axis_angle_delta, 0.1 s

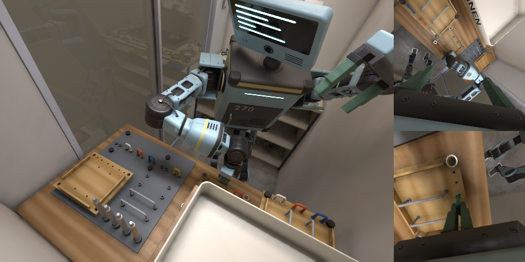R 419 -128 87, 0 -1 -100, -90 44 0, 7. L 499 10 582, 3 -43 -90, 23 -88 42, 110. Base. Camera 851 -291 780, -72 2 -70, -7 99 10

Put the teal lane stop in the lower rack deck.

right position: 0.4 1.0 -2.1; rotation: 0.68 -0.72 0.16 0.3; gripper: 0.0
left position: 0.0 0.0 0.0
